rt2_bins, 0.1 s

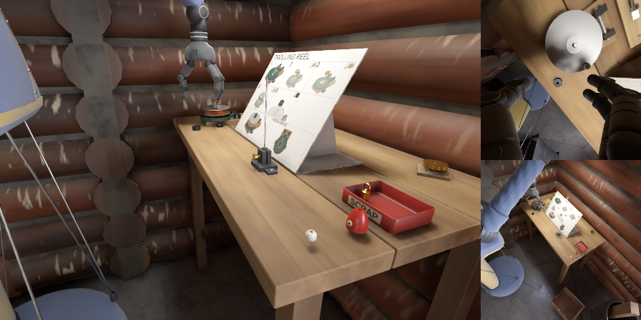R 649 169 965, -1 0 -100, 78 -63 -1, 101, tips 0 -67 177, 15 58 178, -15 55 178. Base. Camera 404 -792 1083, 36 86 -36, 92 -38 0

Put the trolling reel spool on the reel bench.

0 132 131 129 128 127 130 117 128 130 128 128 125 127 128 125 125 128 128 128
